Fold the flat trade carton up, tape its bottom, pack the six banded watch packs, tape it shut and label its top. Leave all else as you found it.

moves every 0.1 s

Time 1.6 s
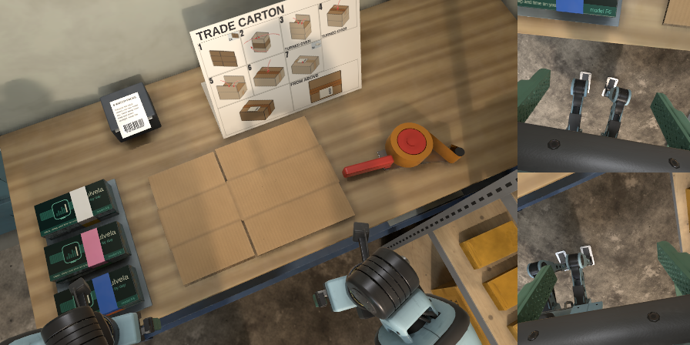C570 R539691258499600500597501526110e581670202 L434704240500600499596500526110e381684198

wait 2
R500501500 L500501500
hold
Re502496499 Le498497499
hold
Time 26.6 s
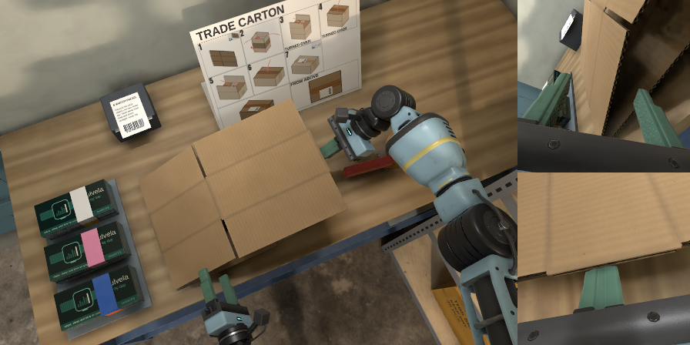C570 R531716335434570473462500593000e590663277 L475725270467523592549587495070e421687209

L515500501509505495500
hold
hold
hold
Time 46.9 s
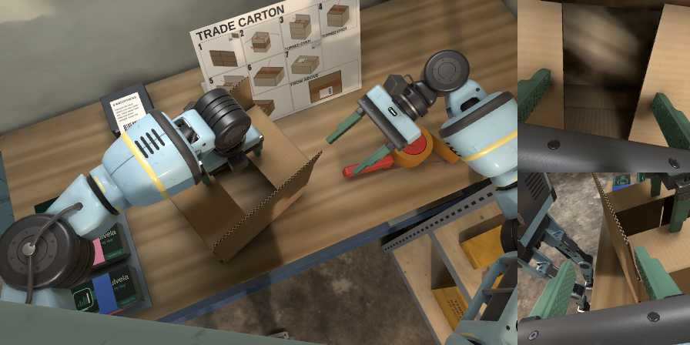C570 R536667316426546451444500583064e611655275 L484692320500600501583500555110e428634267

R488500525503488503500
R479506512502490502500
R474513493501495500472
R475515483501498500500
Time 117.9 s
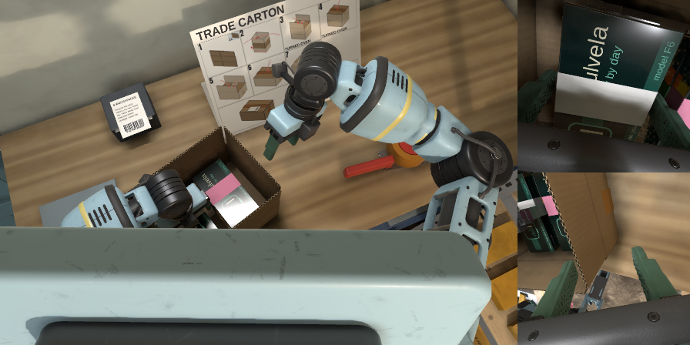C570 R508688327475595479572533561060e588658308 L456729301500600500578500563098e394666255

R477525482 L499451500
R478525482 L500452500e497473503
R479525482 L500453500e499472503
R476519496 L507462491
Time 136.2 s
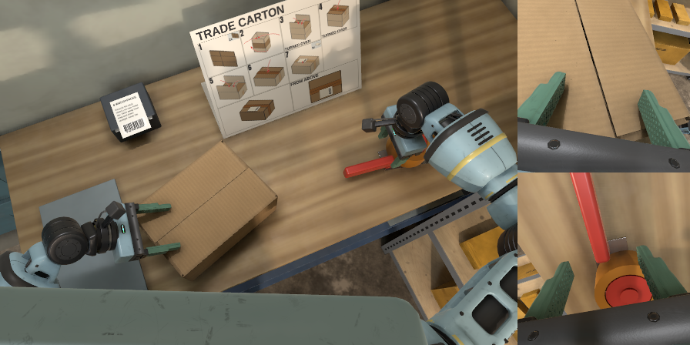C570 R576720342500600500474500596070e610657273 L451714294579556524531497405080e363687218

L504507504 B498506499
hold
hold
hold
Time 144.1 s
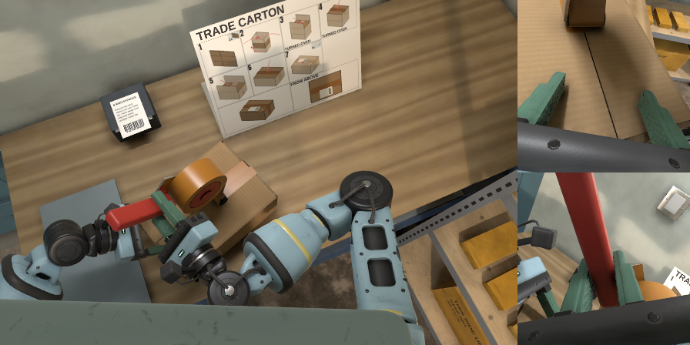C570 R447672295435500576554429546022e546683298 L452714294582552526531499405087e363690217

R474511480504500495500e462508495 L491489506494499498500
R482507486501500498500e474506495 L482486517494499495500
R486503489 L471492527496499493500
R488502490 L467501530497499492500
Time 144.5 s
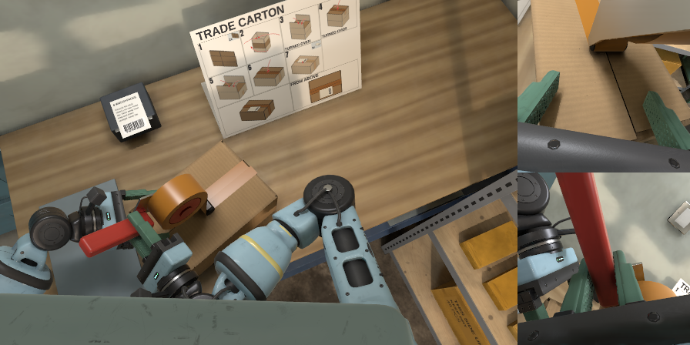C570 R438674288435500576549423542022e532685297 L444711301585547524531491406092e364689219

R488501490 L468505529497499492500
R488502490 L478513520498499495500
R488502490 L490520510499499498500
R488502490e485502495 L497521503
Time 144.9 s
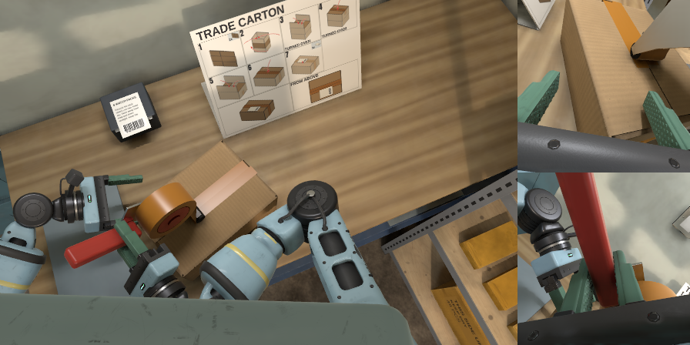C570 R433674284435500576549423542022e524687294 L434715310588541523531486406092e369692222

R489501491 L499519501
R493501495 L499517500
hold
hold
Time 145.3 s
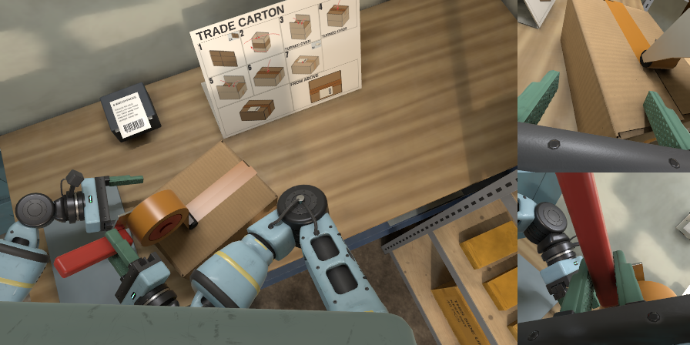C570 R430674281435500576549423542022e520687293 L434716310590538523531483407093e370693222

L500516499
R498502500
R487503491499500501500
R475504481500500500500
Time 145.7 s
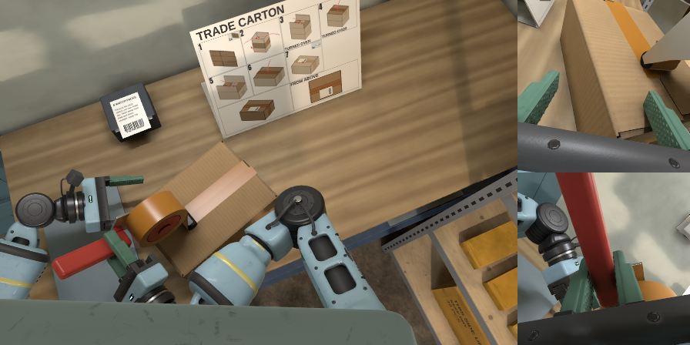C570 R428675279435500576548423541022e517687292 L434717310590538523531482407093e370693222

R470504475e463504482
R469503474499499501500e463502481
R470504475500499500500e466502480 Le497500498
R471505477501500499500e469502479
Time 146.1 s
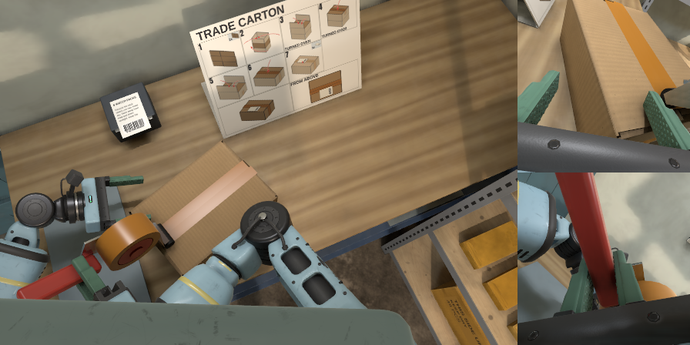C570 R415676268435500576546420539022e502688284 L434717310590537523531482407092e370693223

R472507477502500498500e473505476
R474511479502500497500e480514473
R485511488503499496500e493516481
R498510499503499496500e504513493
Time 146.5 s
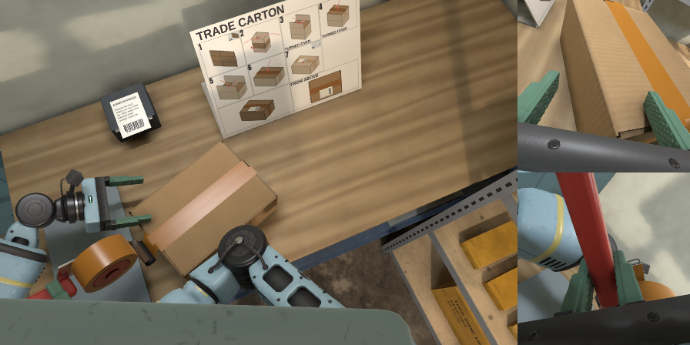C570 R405681259435500576542417537022e493693274 L434717310590537523531482407092e370692223

R508508509503500497500e513512501
R512506512
R508506509502500498500
R504510506504501496500
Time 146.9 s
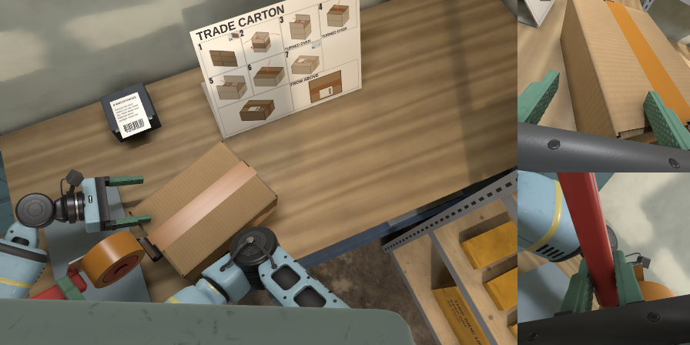C570 R408683262434500575542417537022e499697275 L434716310590537523531482407092e370692222

R502516505
R502522505
R502524504
R502525504
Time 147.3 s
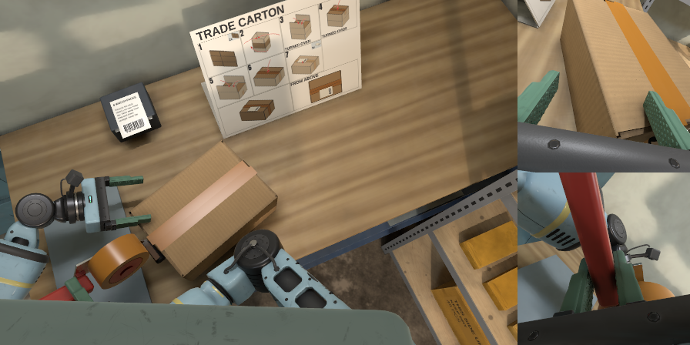C570 R408692262434500575541417536022e501700273 L434716310590537523531482407092e370692222

R502525504e504503500
R503522506502501497500
R510504512498501502500
R517485518493501508500
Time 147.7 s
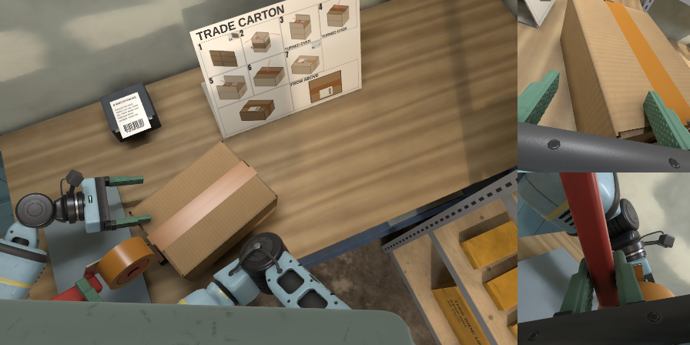C570 R410699263434500575544419539022e504703273 L434716310590537523531482407092e370692223

R521476521490501512500
R519476520490502512500e517499512
R505475507494502507500e497495504
R491473497499503502500e479492495
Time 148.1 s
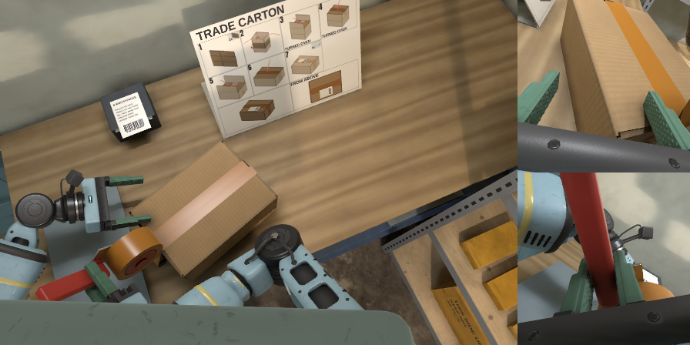C570 R416688268434501575557436551022e509703277 L434716310590537523531482407093e370692222

R489460494499501502500e476488496
R497449500498500502500e482484503
R505447506498499502500e488482508
R509451512498500503500e493482510
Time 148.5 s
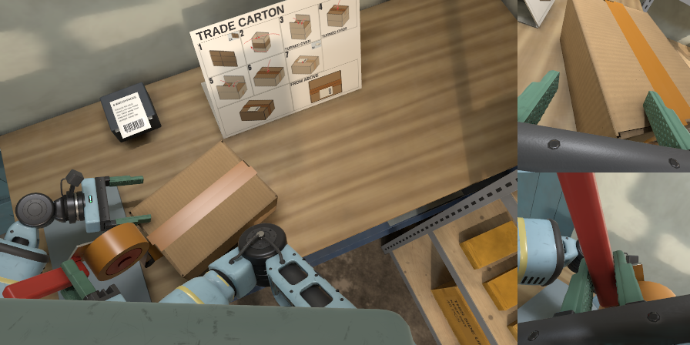C570 R414669267434501576560439552022e501697277 L434717310590537523531482407093e370692223

R516462524497500504500e508488515
R524474535497500505500e525495521
R533485544497500505500e540499524
R538491547498500504500e549501523
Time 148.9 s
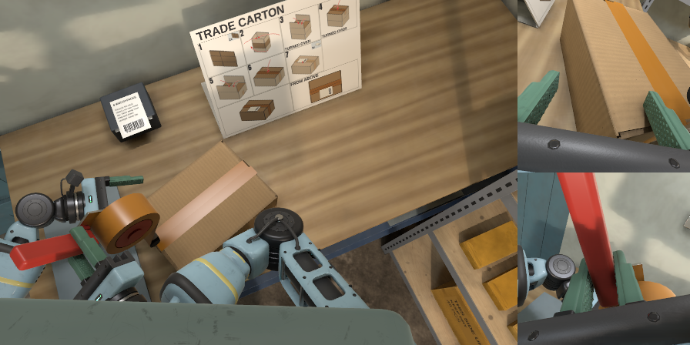C570 R424656280434500575564447556022e510694285 L434717310590537523531482407093e370692222

R542495548498500502500e558501521
R544498548498501502500e563499517
R544499548499501502500e567497512
R544501548499501502500e570494507
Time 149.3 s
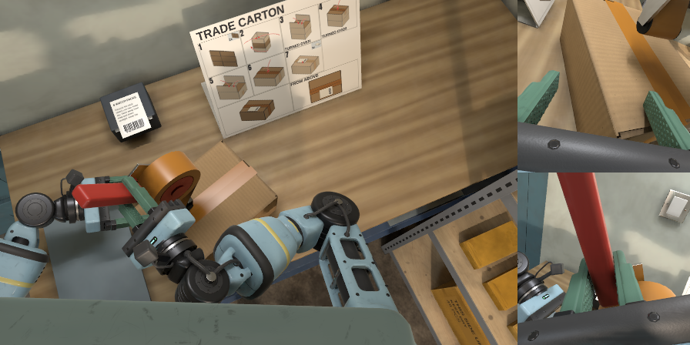C570 R443655301434500575566452558022e538694292 L434717310590537523531482407093e370692222

R545500548498501502500e571490502
R546500548498500502500e570487496
R545500548499500501500e567483492
R542500545499501501500e558482489
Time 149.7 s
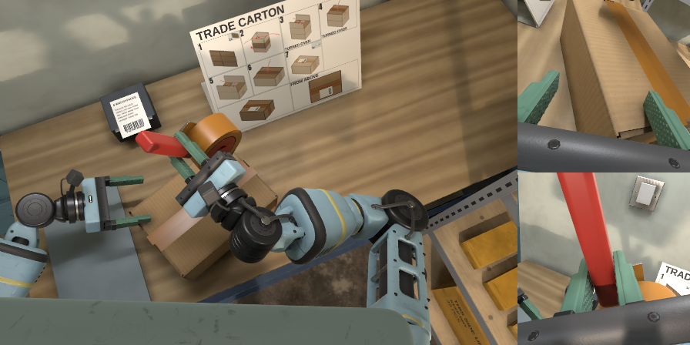C570 R461655319434500575568456559022e568689291 L434717310590537523531482407093e370692223

R526498528
hold
hold
hold
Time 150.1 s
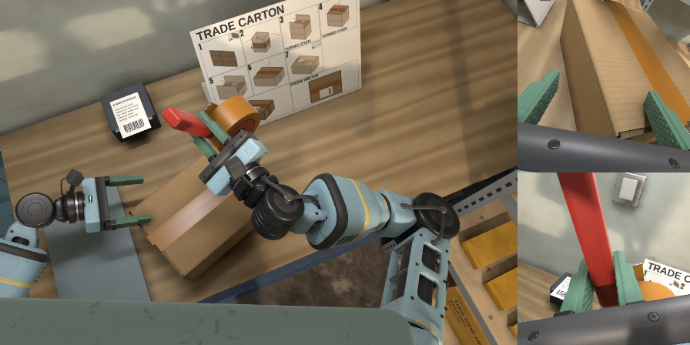C570 R470655328435500576569458559022e577685289 L434717310590537523531482407093e370692223

hold
hold
R499501502
R499502503
hold
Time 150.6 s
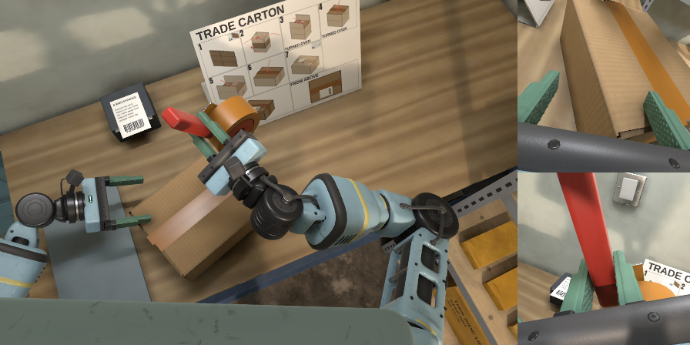C570 R470655329435500576569457559022e576686289 L434717310590537523531482407093e370692223

R500500501
hold
hold
R521506522496509489500
R544512542492518478500
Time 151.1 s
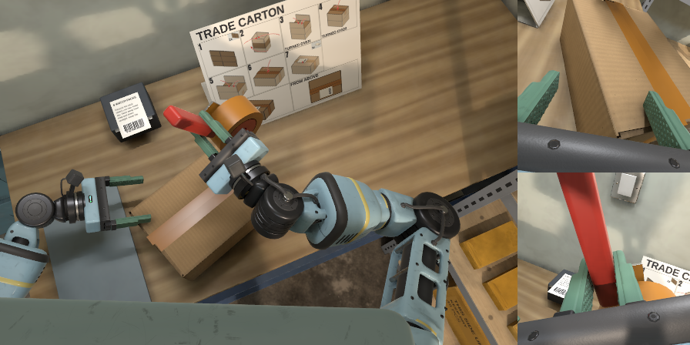C570 R473656332439506579569455557022e578683289 L434717310590537523531482407093e370692223

R554513549489521474500e514464508
R554514548486521475500e507468509
R555514547482520476500
R555517543478518477500
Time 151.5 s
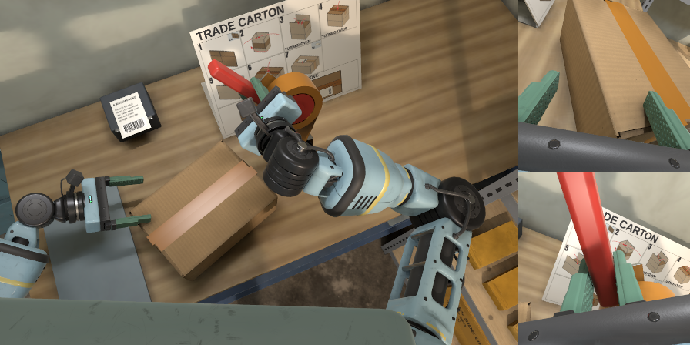C570 R497662352473540588565441547022e581670293 L434717310590537523531482407093e370692223

R554520534475515478500
R552525523472510478500
R550532509470502479500
R550538498469496480500
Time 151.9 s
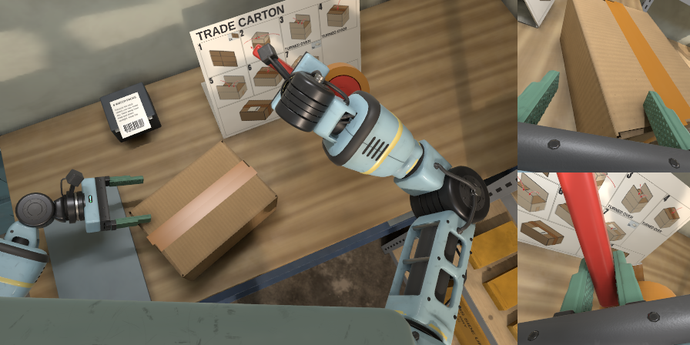C570 R516671362501572570556442559022e581663295 L434717310590537523531482407093e370692223

R549543488470489482500
R547545481472484485500
R547546479475481489500
R546545480478480492500
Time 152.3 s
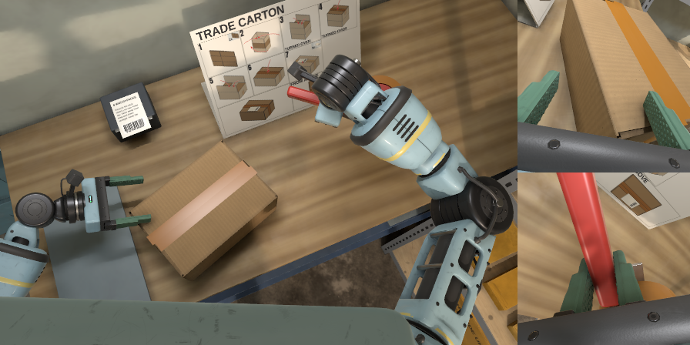C570 R540692355510594532526467591022e590663289 L434717310590537523531482407093e370692223

R546544480481479495500
R545543481484480498500
R545543482487481500500e526495476
R545543482489481501500
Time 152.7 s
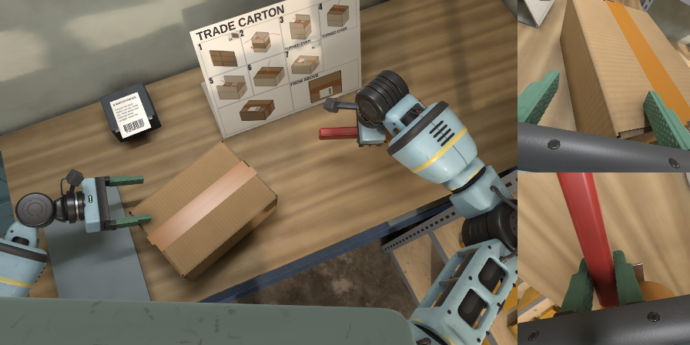C570 R560712347505599510495490599022e602663279 L434717310590537523531482407093e370692223

R545542482491482502500
R542542484493485502500
R526542490496491501500
R509540497499497499500
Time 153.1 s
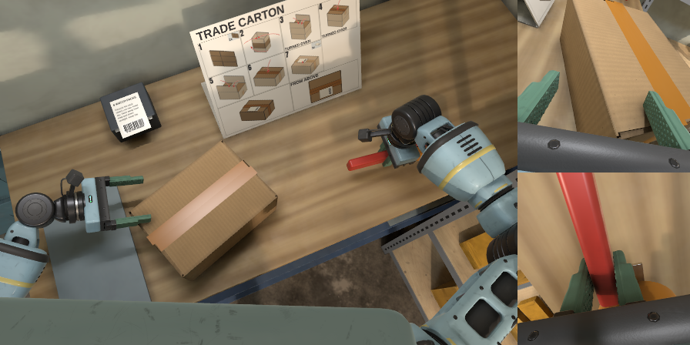C570 R576731340499600500474500596022e608663271 L434716310590538523531482407092e370692223

R500530501
R499519501500500499536
R499509501
hold
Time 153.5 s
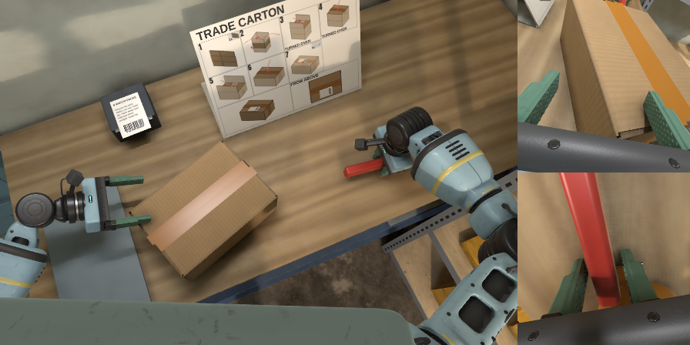C570 R577741340499600499473500596044e607666272 L434716310590538523531482407092e370692223

hold
hold
hold
hold
hold
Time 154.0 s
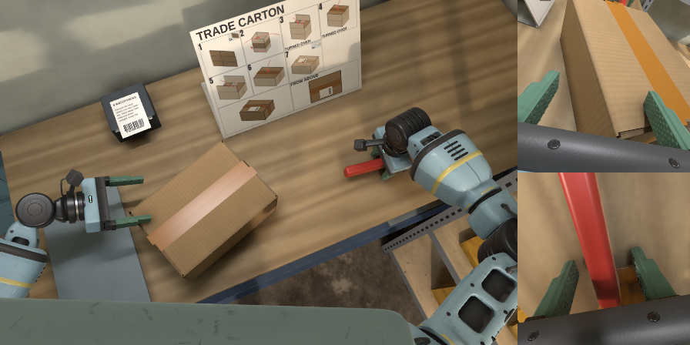C570 R576741340500600500473500596058e606666272 L434717310590537523531482407093e370692223

R500481501 L490500498502499504460
R499462501500500500460 L482486499500498506460
R494456501500500500460 L484484504494494515460
R486463501500499502460 L492493509487490523460
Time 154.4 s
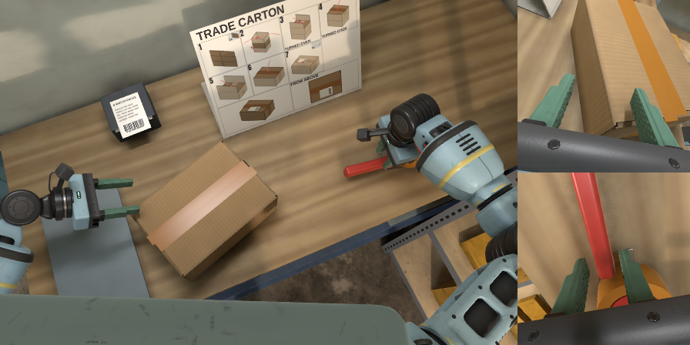C570 R574726340499600500473500596026e608662271 L428712311582552525540480410055e365687222

R475473504503495508466 L496502514485485524468
R464480506506492515500 L497503518487481522500e499465519
R456483507507491518500 L497503518490478519500
R453485506506492519500 L496501518493476516500
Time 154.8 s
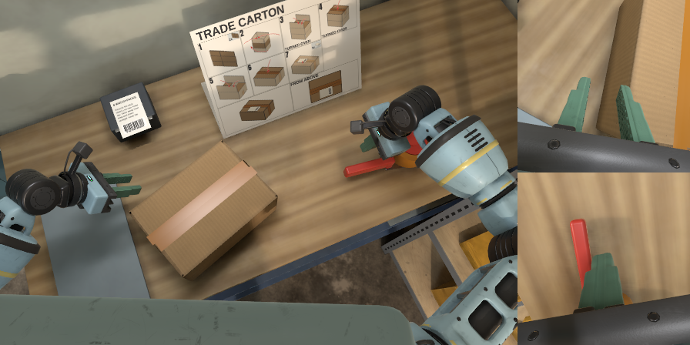C570 R558716343478597507464485592000e608661271 L427713319553578533570482430030e365672230

R450487506505493520500 L497501519495474511500
R451485507505494520500e496503505 L498499521498473507500
R451485506505494520500 L498499520501472503500
R451484505503494521500 L498498519503471499500
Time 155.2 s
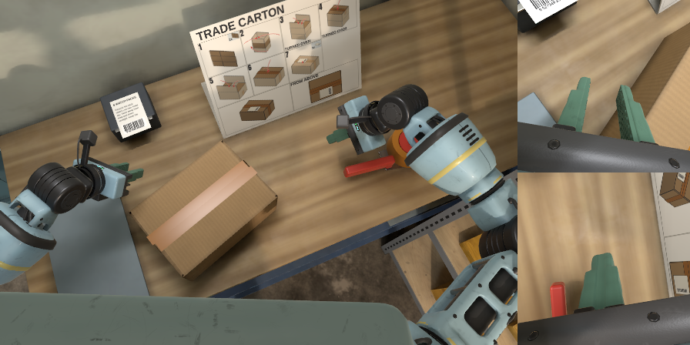C570 R537710345449585510462467587000e606663274 L426712327529583548593488464030e368668236

R452484504500493520500 L499498519504470494500
R453485504498492518500 L499499519506470489500
R454485503496489513500 L499500518507470485500e506514500
R455485502495487507500 L499501517507470481500
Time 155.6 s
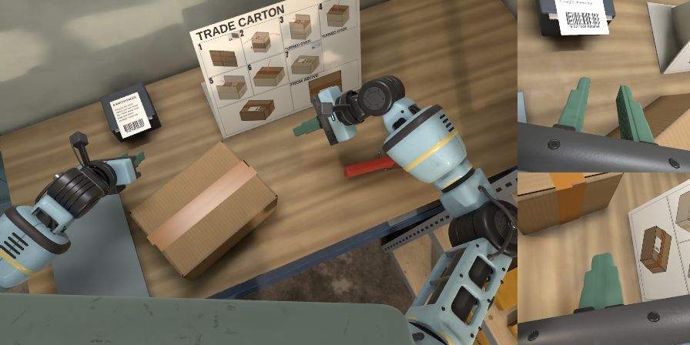C570 R517702347430572498458461582000e598670281 L425711335517574565596473506030e371671237

R456486502495486502500 L499502517507469477500
R456488501494486498500 L498505517507469474500
R458488500494486495500 L499506516507469471500
R461491497494486492500 L498508515507469468500
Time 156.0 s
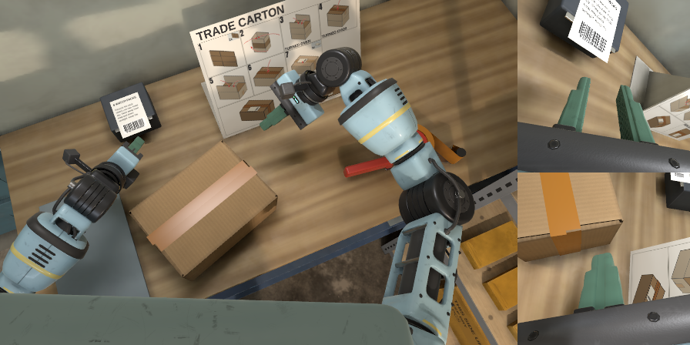C570 R498696347436573477440470574000e578671294 L425713343510561579566437541030e377684235

R463496489493485489500e450486523 L497510513507469465500e523537492
R465501482493484486500 L497512512507468462500e528537491
R469506475493482483500 L496512512507467460500e535538491
R474509471494482482500 L497513510506470461500
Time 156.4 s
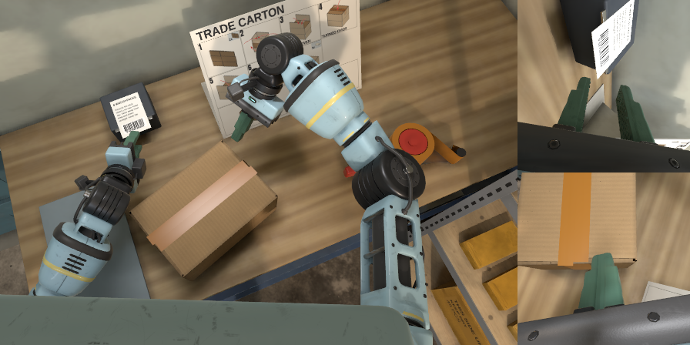C570 R483698338462581455419494558000e556666303 L424718348501549587497413550030e389700232

R485506481497488488500 L498509506504481475500
L499503502
R501500500
L501500500500500500500
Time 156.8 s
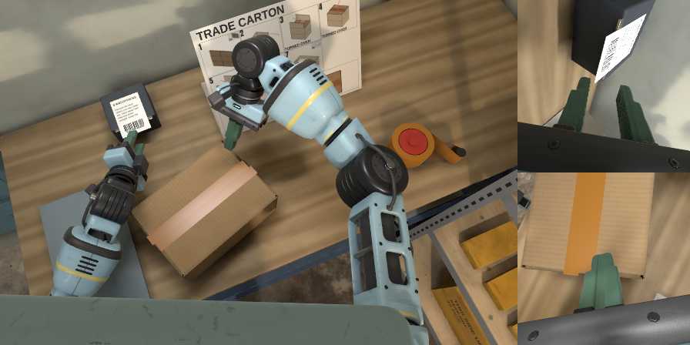C570 R481698335471583452415500552000e548664304 L424720349498547588480414546030e395706230

hold
hold
R500501499
R500501499
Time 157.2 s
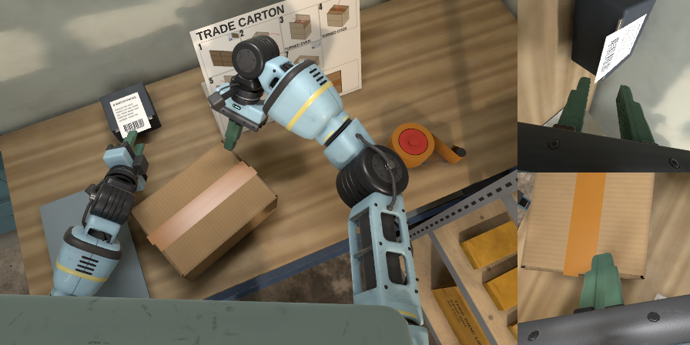C570 R481699335471583452415500552000e548664304 L423720349499547588479414546030e396706230

hold
hold
L495511513500500500490
L490521526
L489518527
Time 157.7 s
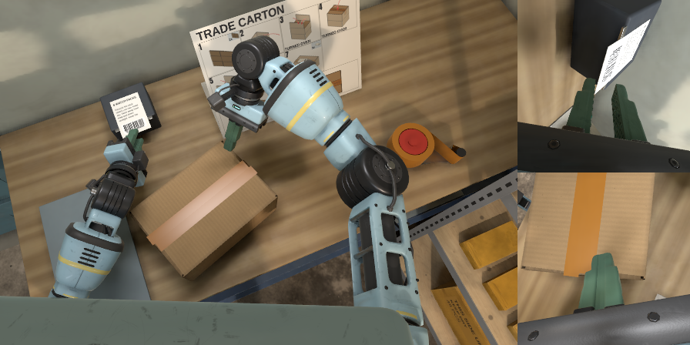C570 R481699335471583452415500552000e548664304 L421724355498547588479414546020e398704233

L491509521500500500480
L494503511
hold
Le498497502
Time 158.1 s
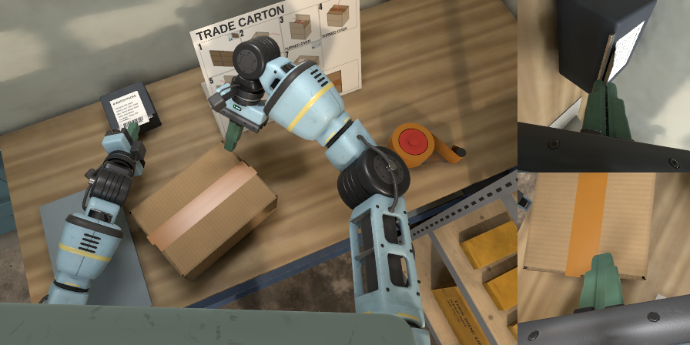C570 R481698334471583452415500552000e548664304 L420723360499545589480413544000e400701237

R499502502499500500500 L496512500
L500506490
L505498479
L509485472
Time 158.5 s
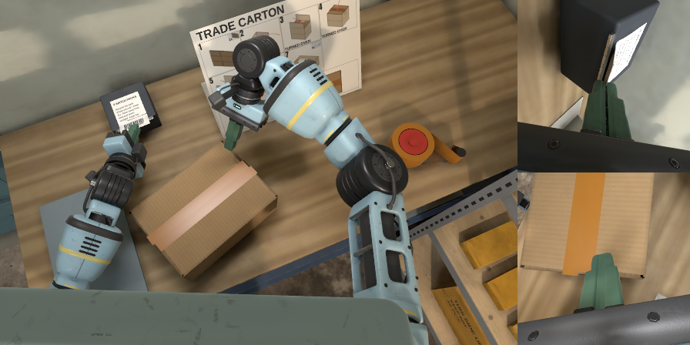C570 R481699335471582451415500552000e548665304 L421723357499546589481413545000e398703235

L510471471e488504490
R500498498 L509458477e488496497
L507454484e490491502
L508455485e492491505
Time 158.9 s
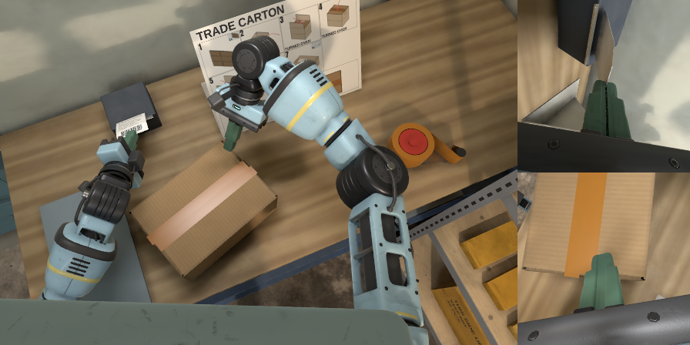C570 R481698334470582452415500552000e548664304 L424709348499547588480413546000e393703232

L510459482499502500500e492491504
L515470479500513500500e483492497
L519480477500524500500e473491490
L522493475500531501500e468490486
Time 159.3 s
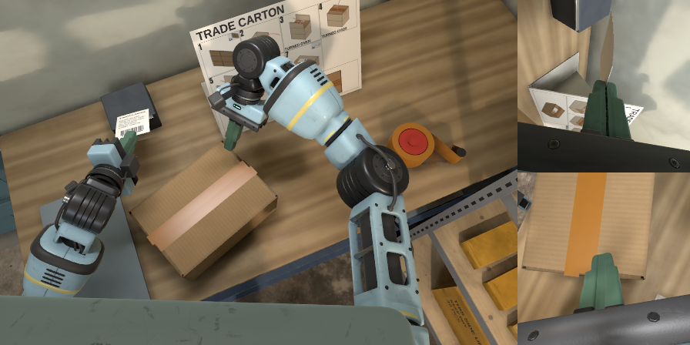C570 R481698334470582452415500552000e548664304 L431693338514547587488414549000e386699231

L525497473500534501500
L526500471500535500500
L526501469500536500500
L525501468500536500500
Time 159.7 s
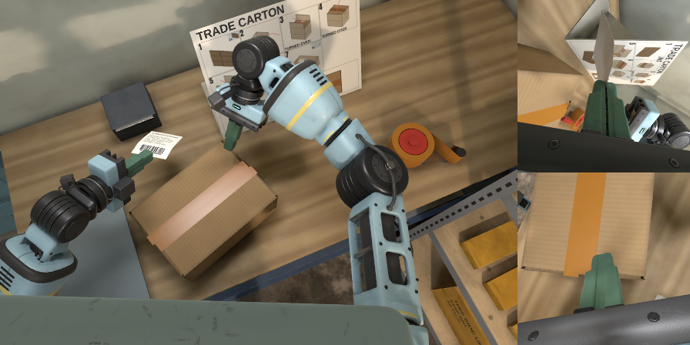C570 R481699335471582452415500552000e548664304 L442693326555548569514414548000e375694227

L524500467499535500500
L523501466499536500500
L522500468500534499500
L514499480501521499500
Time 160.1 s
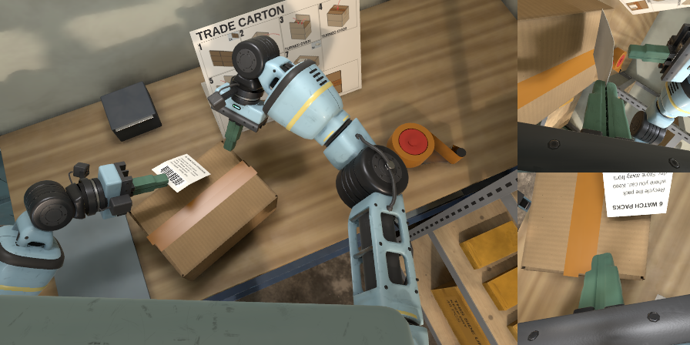C570 R481699335471582452415500552000e548664304 L452693312581548533536414536000e374691229

L505499493
L500500499500502500500
hold
hold
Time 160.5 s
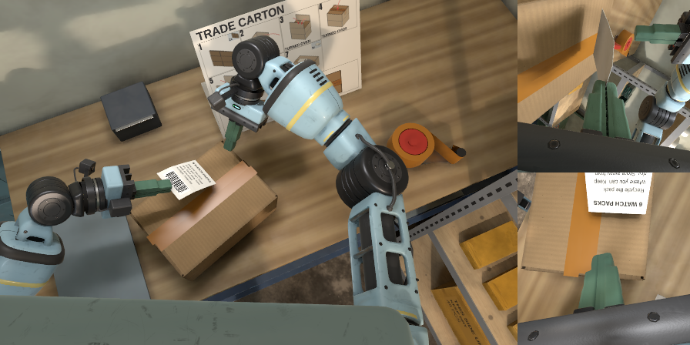C570 R481698335471582452415500552000e548664304 L453693310584547527538413533000e375691229

L500501500
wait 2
L500501500
hold
L500501500
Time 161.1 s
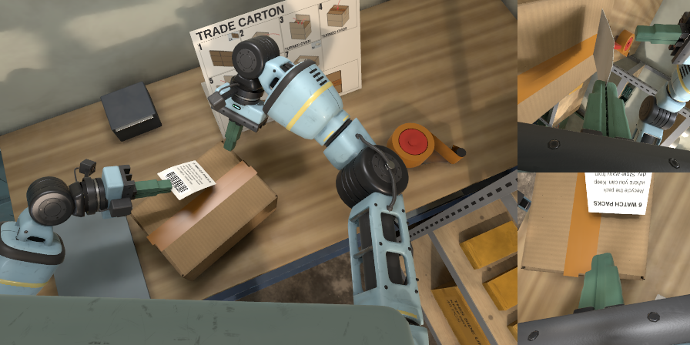C570 R481699335471582452415500552000e548664304 L453693310584547527538414533000e375691229

hold
hold
R493504494 L501512501
R486507488 L501524502
R484509486 L498526499
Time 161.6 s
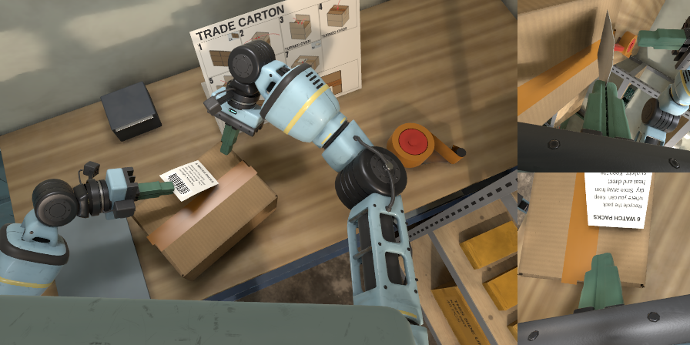C570 R478700332471582452415500552000e547666304 L453698311584547527538414533000e376693228

R484508486 L494521495
R484508485 L492519493
R484508485 L492519493
R484509486 L494518495
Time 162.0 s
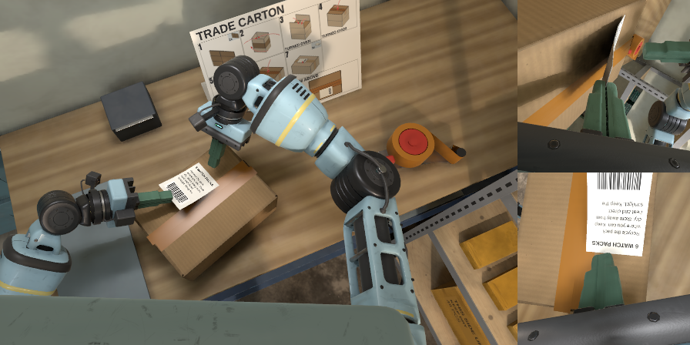C570 R471704326471582452415500552000e546669303 L450707308584547527538414533000e375697224

R484509487 L496517497500500500514
R485514487 L498510498
R487520488e497508498
R493519493 L500497500
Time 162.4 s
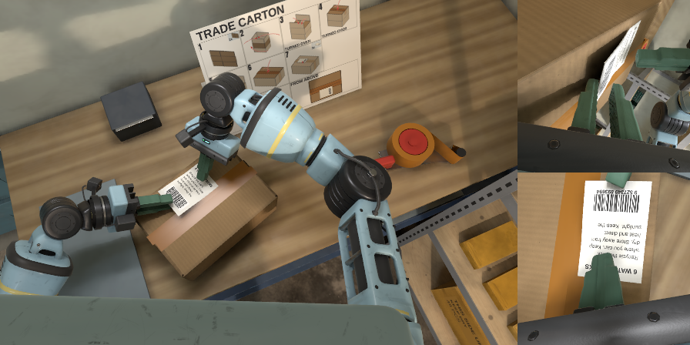C570 R465710320471582451415500552000e543673302 L449712307584547527538413533014e375699222

R497513498 L498495499
R499507499 L491494492
L483494485500500500536
R498499499 L477492481
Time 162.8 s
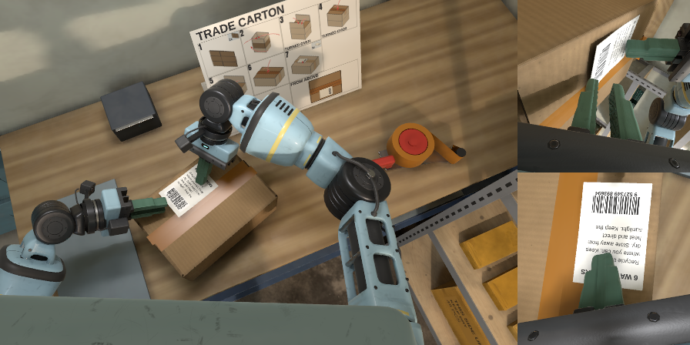C570 R464712319470582452415500552000e543674302 L445709304584547528538414533017e372699218

R495493496 L475488479
R484492486 L473484476e477489477
R475496478 L471482473
R480506482 L469481473
